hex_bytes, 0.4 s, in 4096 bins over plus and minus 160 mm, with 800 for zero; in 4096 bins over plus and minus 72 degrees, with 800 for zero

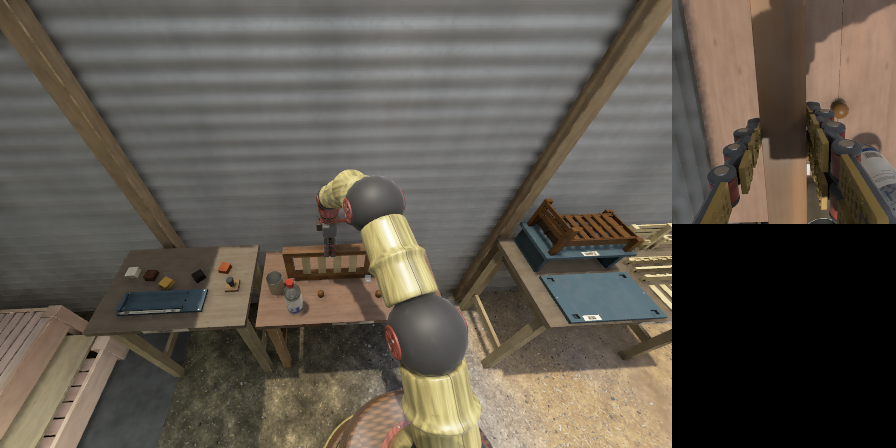R -24 876 681, 0 100 1, 6 1 -100, 36. Camera 1082, 0 73 68, 100 0 0

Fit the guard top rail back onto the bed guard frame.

7FA7EE7BC800800800982
